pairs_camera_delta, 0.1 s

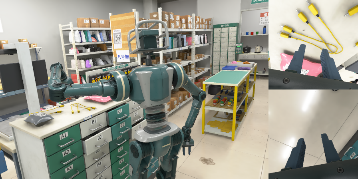R 433 528 1639, 7 97 24, -100 8 -4, 34. L -444 27 1387, 25 79 55, -87 -5 48, 32. Base. Camera 1515, -6 -97 -24

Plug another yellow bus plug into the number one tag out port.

L: position x=+6 y=+6 z=+2 rotation rx=+0.3 ry=+16.9 rz=+4.7 | base forward=+0 left=+0 turn_left=+0.0
